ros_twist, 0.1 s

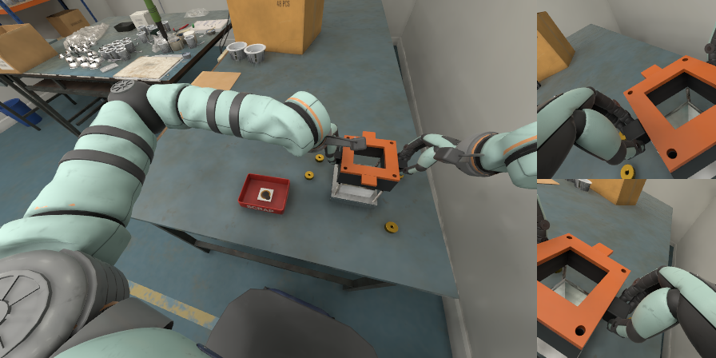R 539 -120 121, -3 34 -94, 100 9 0, 18, tips 13 23 104, 18 54 105, 3 54 105. L 528 24 123, 3 -34 -94, -100 -9 0, 18, tips 12 -23 104, 17 -54 105, 3 -54 105. Base. Camera 217 32 463, 49 29 -83, 36 -92 -11

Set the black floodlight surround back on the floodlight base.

right_twist: {linear: {x: -0.002, y: 0.001, z: -0.041}, angular: {x: 0.00, y: 0.01, z: 0.04}}
right_gripper: {position: 0.003}
right_thumb: {thumb_x: 0.000, thumb_y: 0.000, thumb_z: 0.000}
right_index: {index_x: 0.000, index_y: 0.000, index_z: 0.000}
right_middle: {middle_x: 0.000, middle_y: 0.000, middle_z: 0.000}
left_twist: {linear: {x: -0.008, y: 0.003, z: -0.041}, angular: {x: 0.00, y: 0.00, z: 0.00}}
left_gripper: {position: 0.003}
left_thumb: {thumb_x: 0.000, thumb_y: 0.000, thumb_z: 0.000}
left_index: {index_x: 0.000, index_y: 0.000, index_z: 0.000}
left_middle: {middle_x: 0.000, middle_y: 0.000, middle_z: 0.000}
cmd_vel: {linear: {x: 0.000, y: 0.000}, angular: {z: 0.00}}
